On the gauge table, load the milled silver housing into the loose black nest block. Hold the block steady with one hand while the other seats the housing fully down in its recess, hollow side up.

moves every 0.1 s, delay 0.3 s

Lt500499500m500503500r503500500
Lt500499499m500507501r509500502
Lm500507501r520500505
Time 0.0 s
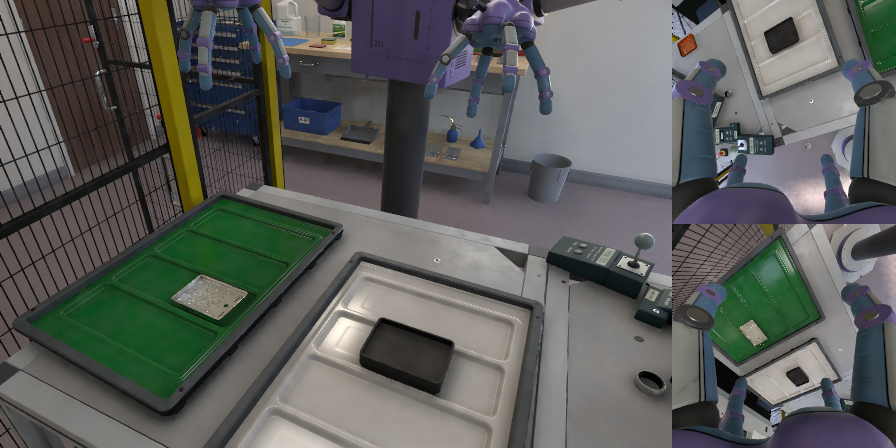C532 R448549477500600500596500473195t500390679i609500679m500609679r391500679 L572560458486587453401489510196t500610679i610500679m500390679r390500679

Lt500498499m500508501r520500505
Lt500496500m500508501r520500504
Lt500495500m500507500r520500502
Lt500493501m500507500r520500501
Lt500492501m500507500r520500500
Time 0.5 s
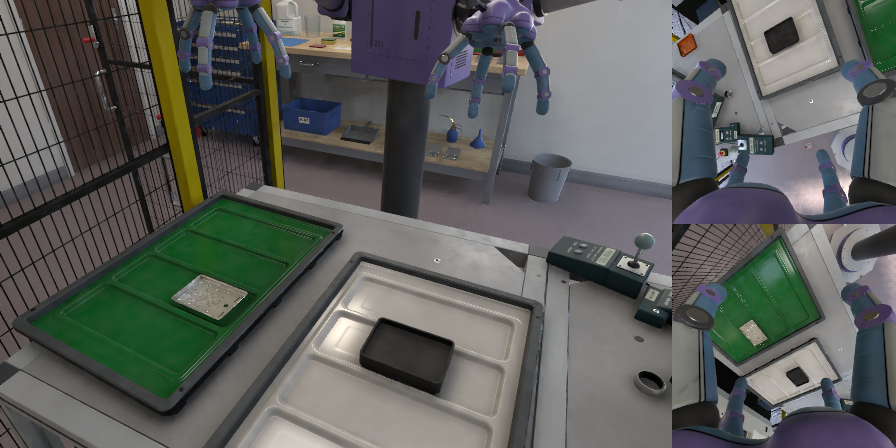C532 R448549477500600500596500473195t500390679i609500679m500609679r391500679 L572560458486587453401489510191t500608678i610500679m500398680r407500683

Lt500491501m500507500r520500499
Lt500492500m500507499r520500498
Lm500507499r520500497
Lm500506499r519500496
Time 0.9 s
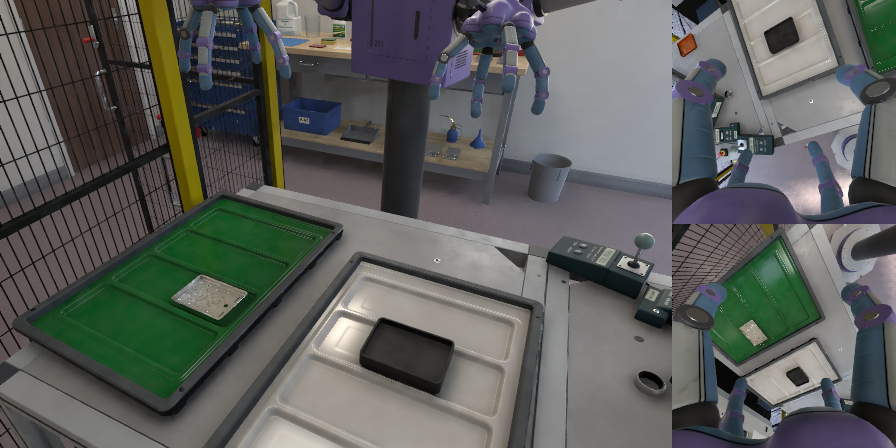C532 R448549477500600500596500473195t500390679i609500679m500609679r391500679 L572560458486587453401489510174t500600679i610500679m500407680r430500685

Lr519500495
Lr519500494
Rt500501499i497500500m500498500r502500500 Lr518500493
Rt500503500m500480506r520500506 Lr518500492
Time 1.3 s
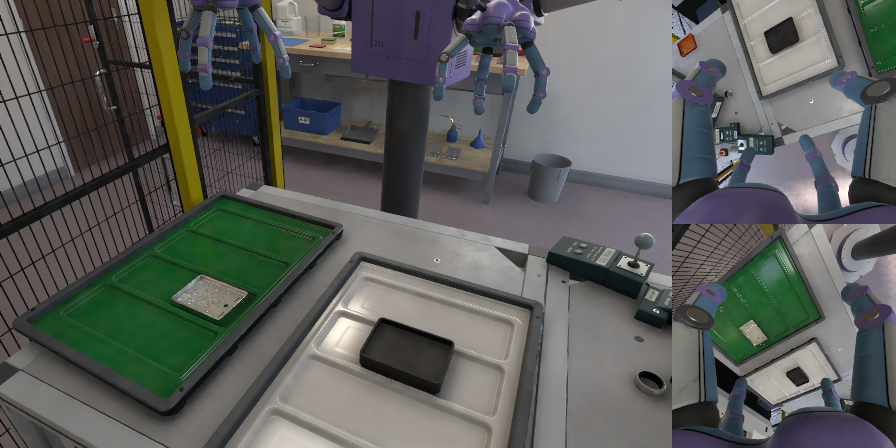C532 R448549477500600500596500473195t500390679i609500679m500609679r391500679 L572560458486587453401489510157t500592679i610500679m500416679r454500682

Rt500504501i497500500 Lr517500491
Rt500507501i498500500m500480505r520500505 Lr516500490
Rm500481503r521500503 Lr516500489
Rt500505500m500485501r521500502 Lr515500489
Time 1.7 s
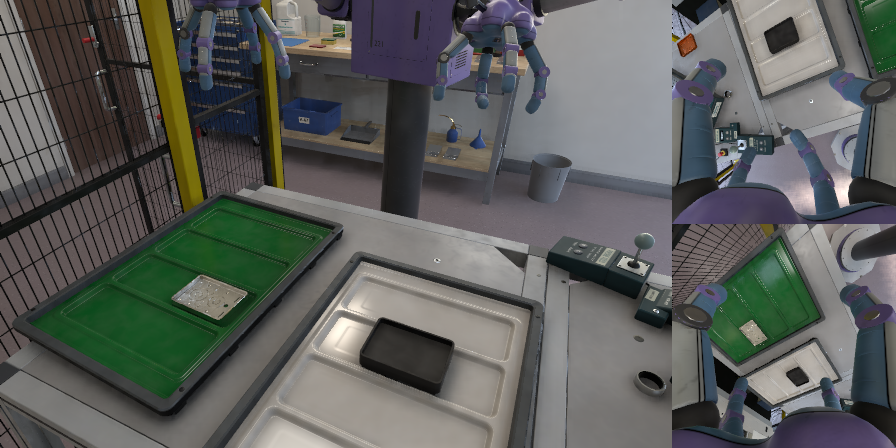C532 R448549477500600500596500473194t500392678i607500679m500605680r395500680 L572560458486587453401489510156t500592679i610500679m500417679r476500674

Rt500507500m500488500r521500501 Lr514500488
Rt500508501m500491500r521500500 Lr513500487
Rt500509500m500492499r520500499 Lr512500487
Rt500510500m500493499r520500498 Lr511500486
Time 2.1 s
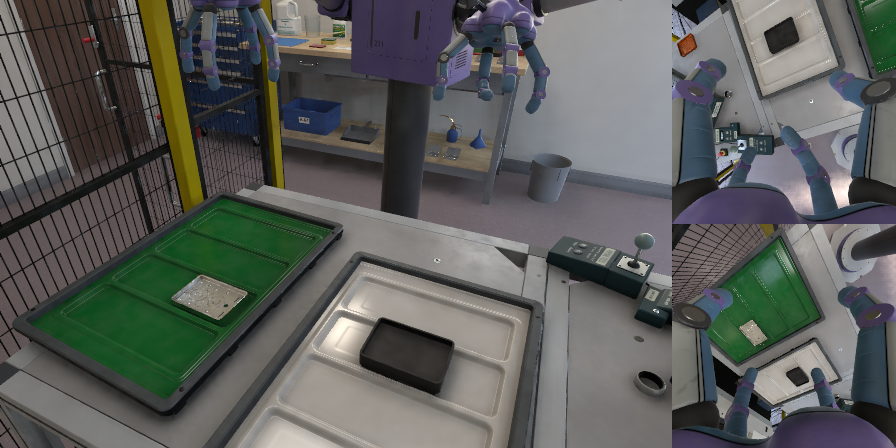C532 R448549477500600500596500473161t500399680i605500679m500580686r422500686 L572560458486587453401489510156t500592679i610500679m500417679r496500662

Rt500510499m500494499r520500497 Lr511500486
Rt500508499m500494498r520500496 Lr510500485
Rt500504499m500494498r519500494 Lr509500485
Rm500495498r519500494 Lr508500485
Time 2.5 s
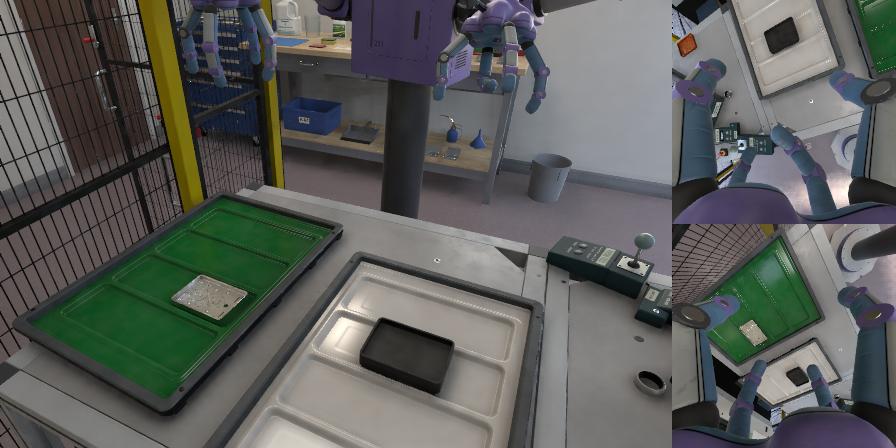C532 R448549477500600500596500473143t500408680i605500679m500571685r443500686 L572560458486587453401489510156t500592679i610500679m500417679r509500648

R498505496498494501500m500495498r518500493 L497501495502497504500r507500485
R494512489496484502500m500495497r518500491 L492503487505493511500r504500487
R487522481493472505500m500495497r517500490 L486506476510487520500r502500490
R481529474490462508500m500496498r517500490 L480509467515482528500r500500494
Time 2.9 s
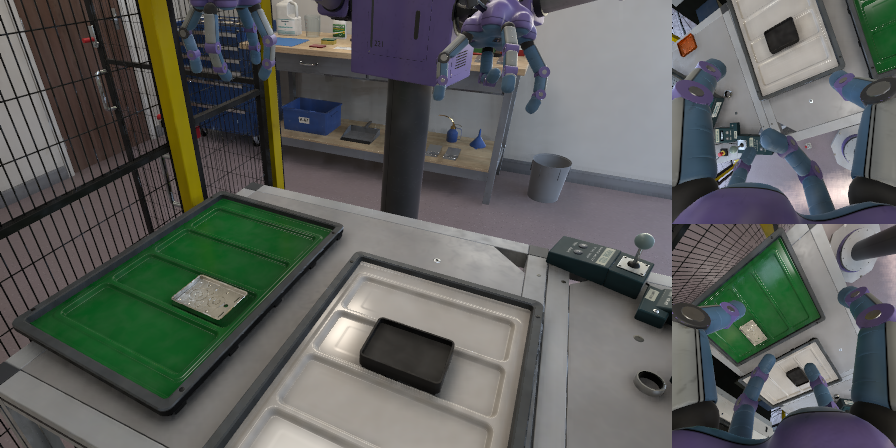C532 R448549477500600500596500473125t500418679i605500679m500562683r470500680 L572560458486587453401489510156t500592679i610500679m500417679r522500628

R476535471488458512500r516500489 L478511461518478532500
R471536471488459516500r515500488 L479513459520477533500
R469535473488461519500r514500487 L480515459521477533500
R467533474488463522500r513500487 L481517459522477533500
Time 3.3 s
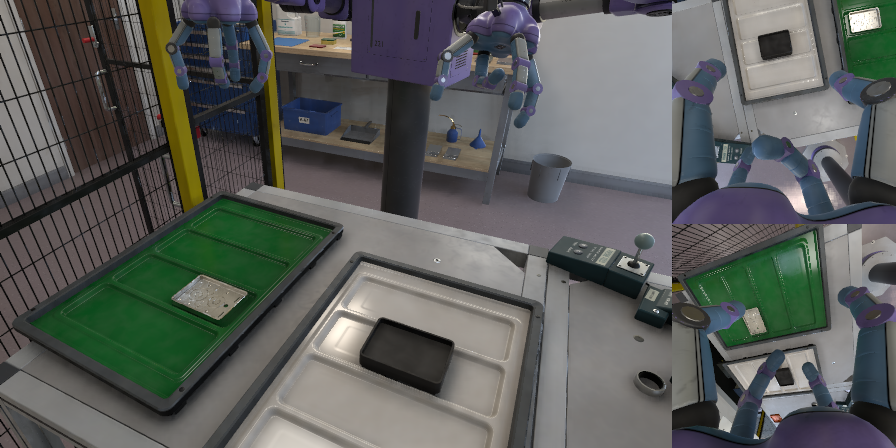C532 R443557469495599490599506510119t500418679i605500679m500556679r491500669 L566562450470587461407464490156t500592679i610500679m500417679r526500615

R464532475489466526500r512500486 L482518460523477533500
R462530476489469529500r512500486 L484520460524478533500
R463528477489472531500r511500485 L485522461525478533500
R463525480489475532500r510500485 L485524463525479532500
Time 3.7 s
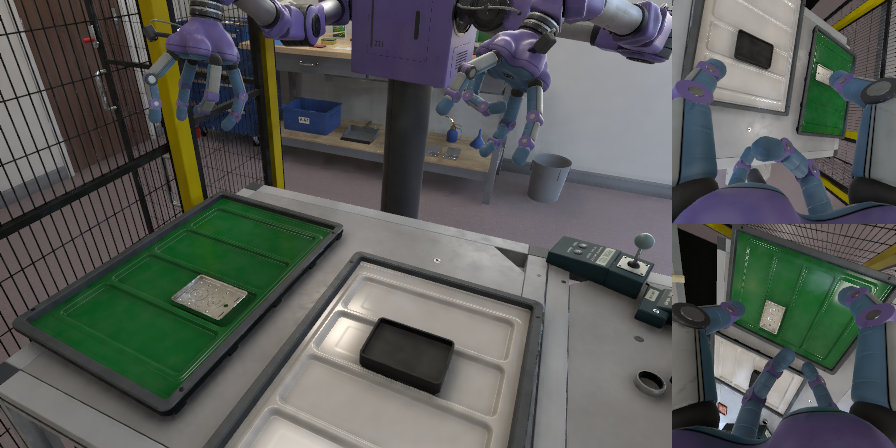C532 R430571457483593468574533559118t500418679i605500679m500555679r509500654 L557568433442577472442437447156t500592679i610500679m500417679r526500613

R466521483489478533500r508500485 L486524465525480532500
R469518486489482534500r505500488 L487525466526480533500
R473517489489485534500r503500490 L487526468526481533500
R477515493489488533500r501500492 L487527471526481533500
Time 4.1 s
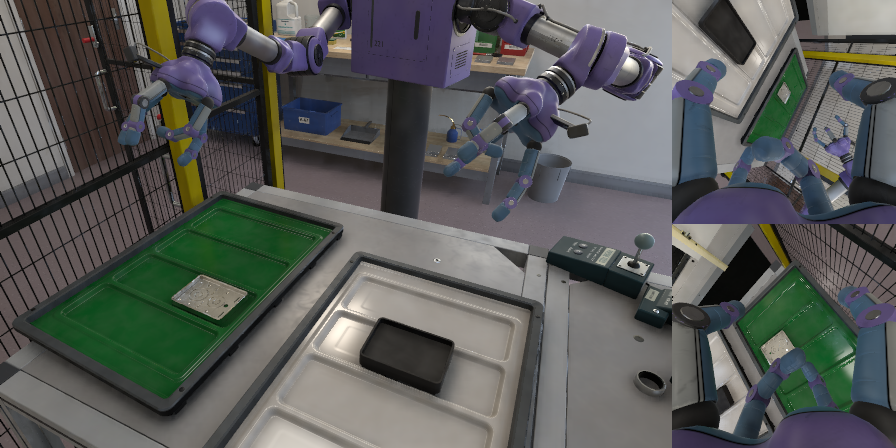C532 R415582447465576446524564573118t500418679i605500679m500555679r522500637 L550576418419554475493448415155t500592679i610500679m500417679r526500613

R482515497489490532500r500500493 L486527473526481533500
R487515501488492531500r499500494 L486527475526482533500
R492518507487493529500r499500494 L486525477525482533500
R497520512486494527500r499500495 L487524479525482533500
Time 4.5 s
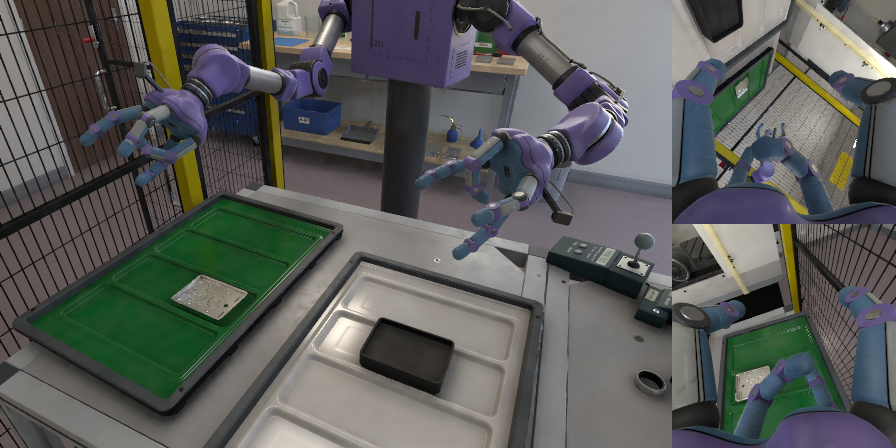C532 R403588441450547427475572564118t500418679i605500679m500555679r527500623 L544586404409524466532491406155t500592679i610500679m500417679r526500613

R503521516487495523500 L489521483523484529500
R508519518489496517500 L492516487519486524500
R508518520490497513500r500500499 L493512490516488520500
R508516521490497511500 L494511492516489518500
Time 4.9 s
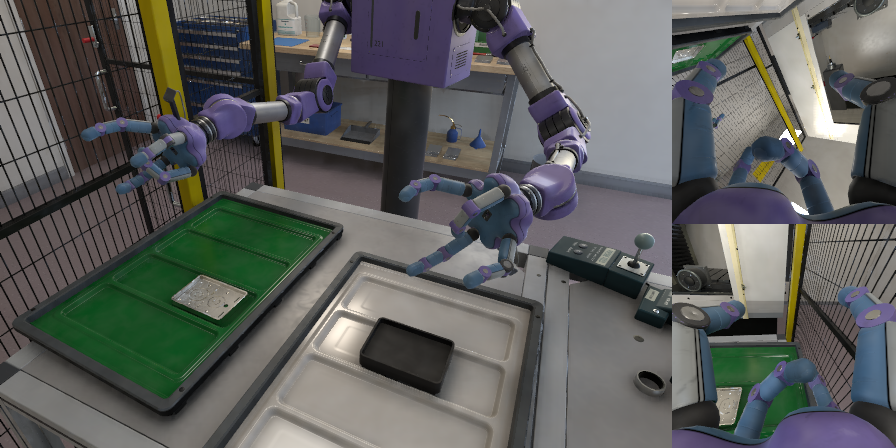C532 R399594443446513417440564549118t500418679i605500679m500555679r526500615 L539596394415498448546544423155t500592679i610500679m500417679r526500613

R511515522491495509500 L495511492516489518500
R514513523492493508500 L496510492515489517500
R516512523493493507500 L496510492515490517500
R518509524493492506500 L495510492518489518500
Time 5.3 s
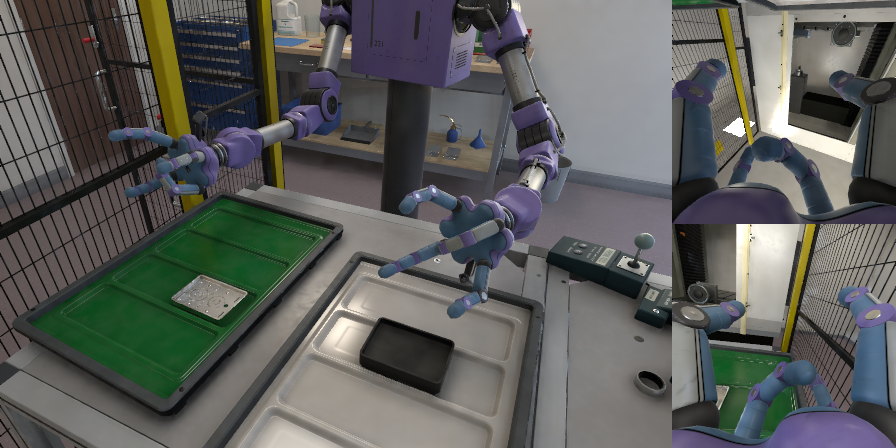C532 R402601451449490414426556537118t500418679i605500679m500555679r526500614 L536602388427489432538575446155t500592679i610500679m500417679r526500613

R522504527494490506500 L496512492521488520500
R525502529496488507500 L496513492523488521500
R530499528498487508500 L496516492526488521500
R534498528501486509500 L495518493529488522500
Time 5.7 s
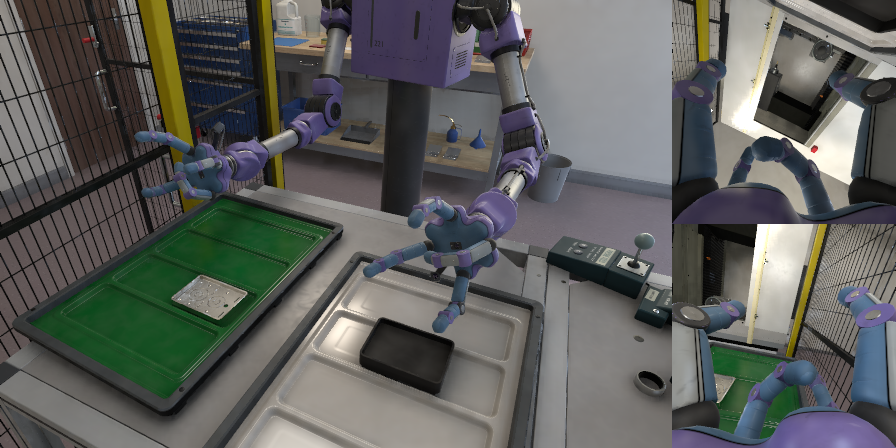C532 R409605460459477412418551524118t500418679i605500679m500555679r526500613 L535607384441490420523593471155t500592679i610500679m500417679r526500613

R536499529505485510500 L495518494531489522500
R537503529509485510500 L495519494531489521500
R535508530514486510500 L495518495531489520500
R531515531518489510500 L495518497531489519500
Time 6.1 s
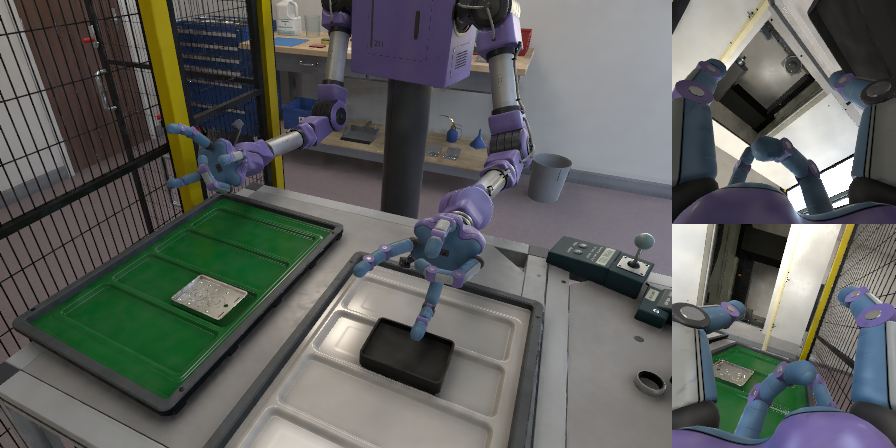C532 R420605470475472407411544511118t500418679i605500679m500555679r526500613 L534613381455502411498600504155t500592679i610500679m500417679r526500613

R525520533521492510500 L495516497531489519500
R516525535523495509500 L496515497532488519500
R507528538524499508500 L497513497533486519500
R499529540525503507500 L498511498533484518500t500503500
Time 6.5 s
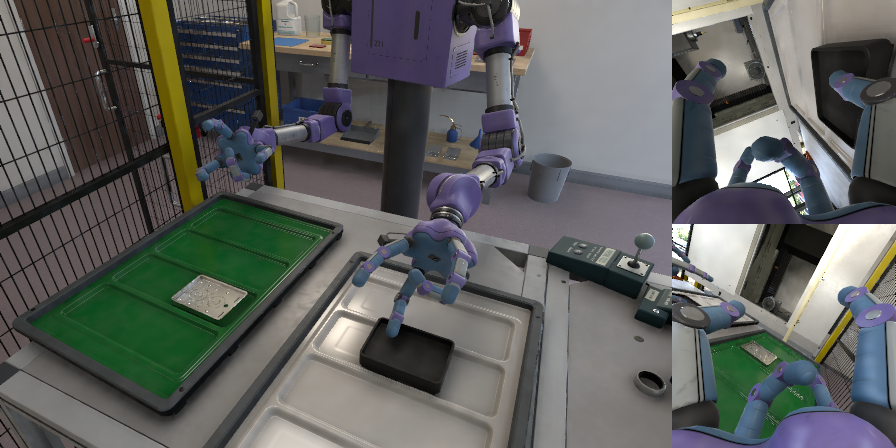C532 R437609484498489401404529499118t500418679i605500679m500555679r526500613 L532623379464533413461579546155t500592679i610500679m500417679r526500613

R492527541524506507500 L499509499532483517500t500509500
R485524543523509506500 L500507500529483514500t500507500
R483521542520511505500 L501507500524485511500t500499500
R483517537517511505500 L501509500517489507500t500495500
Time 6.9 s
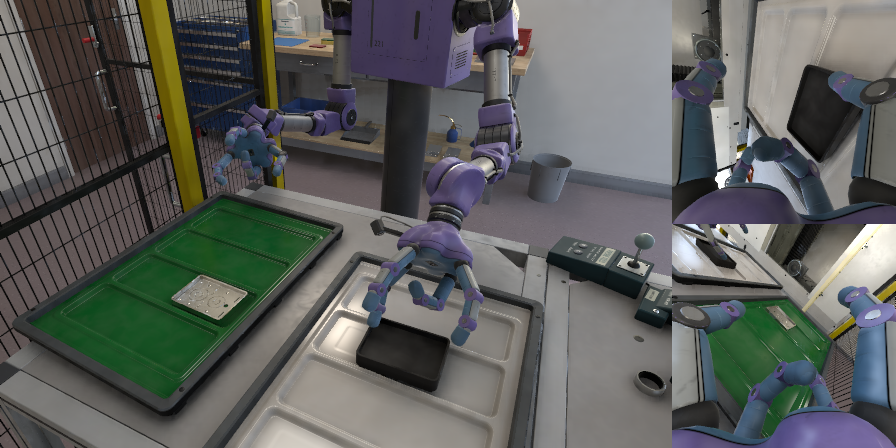C532 R442621500499522402402517505118t500418679i605500679m500555679r526500613 L531630378467561428432538563155t500592679i610500679m500417679r526500613

R485515530514509504500 L501509500511492504500t500495500
R489512522510507503500 L500506500
R493510515506505502500
R496505507
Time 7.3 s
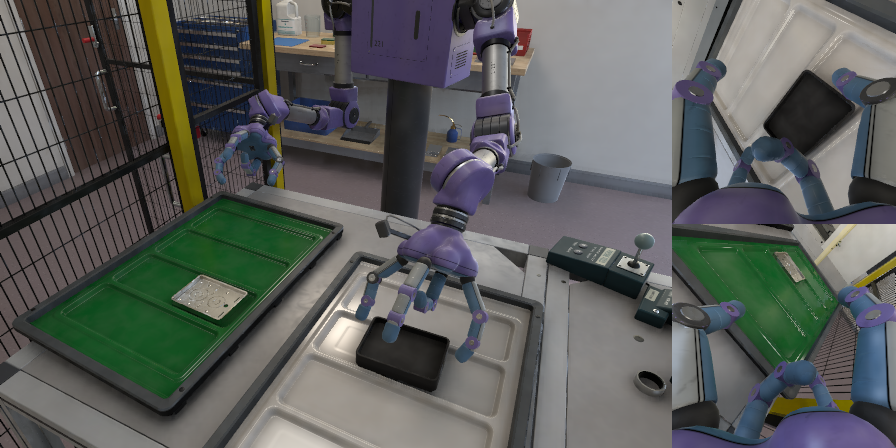C532 R435631517483548414403505522118t500418679i605500679m500555679r526500613 L531634379468577445416503554158t500595679i610500679m500417679r526500613

hold
hold
hold
L498506501500498500500
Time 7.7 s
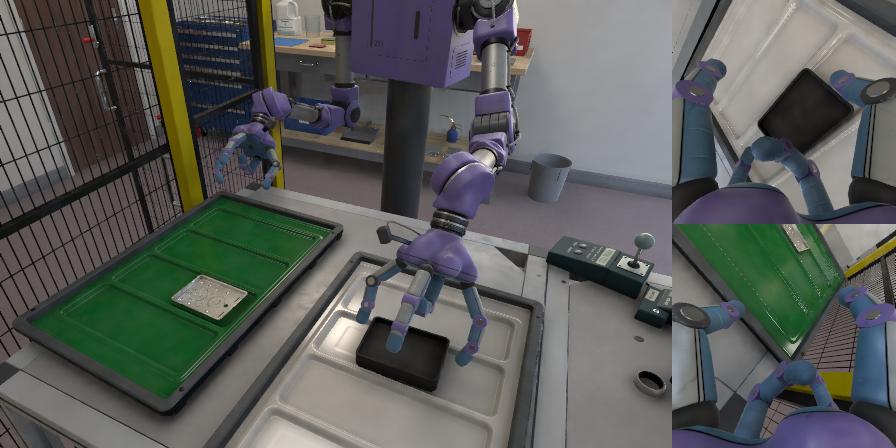C532 R431636524476555420404500529118t500418679i605500679m500555679r526500613 L531636379469579447414500551156t500593679i610500679m500417679r526500613

L496513503501497500500
L496517503
L499516501500499500500
L500513500
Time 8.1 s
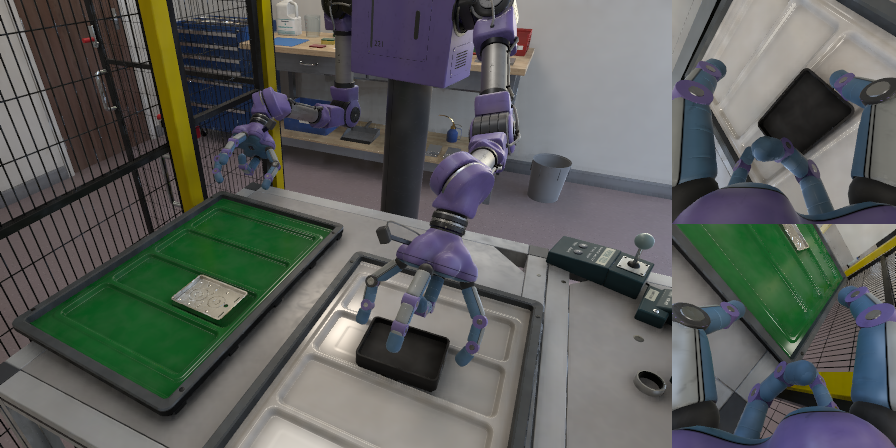C532 R431636524475555420404500529118t500418679i605500679m500555679r526500613 L531636379469579447413500550156t500593679i610500679m500417679r526500613

L500510500
hold
hold
hold
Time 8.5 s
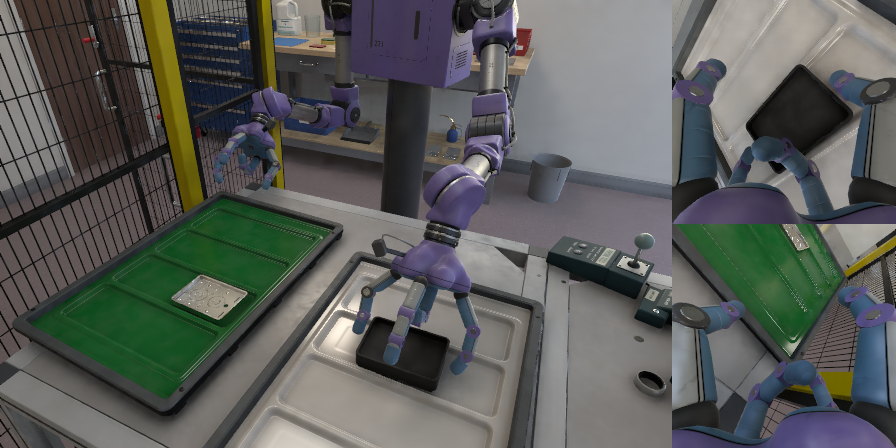C532 R431636524475555420404500529118t500418679i605500679m500555679r526500613 L530643380470580447412500548156t500593679i610500679m500417679r526500613

hold
Lt500489500m500513500
Lm500519500
Lm500518500
Lt500493500m500515500
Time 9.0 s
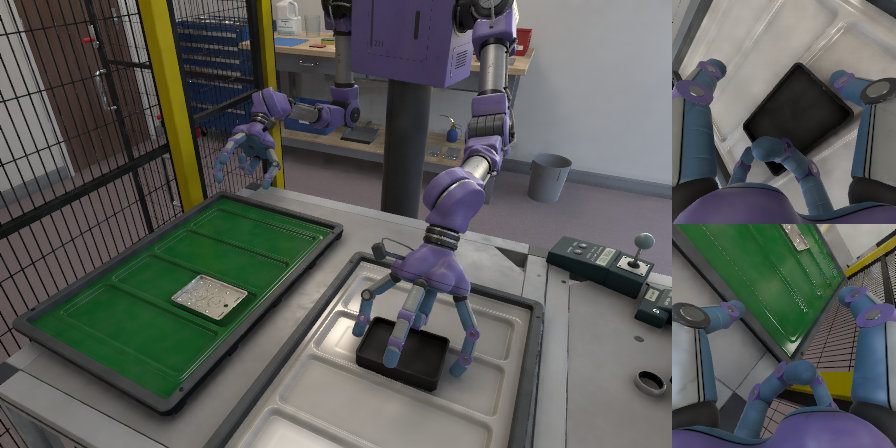C532 R431636524475555420404500529118t500418679i605500679m500555679r526500613 L530644380470579447412500548156t500593679i610500679m500417679r526500613

Lt500491500m500517499
Lt500488500
Lt500487500
hold
L500500500500500500500t500487501
